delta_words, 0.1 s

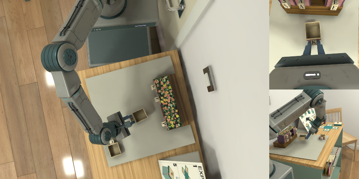R -28 1354 -44, 52 82 25, 42 1 -91, 20. Camera 2214, -1 100 7, 100 1 0

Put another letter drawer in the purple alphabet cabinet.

R right 42 up 11 away 12 cw 8 close 1
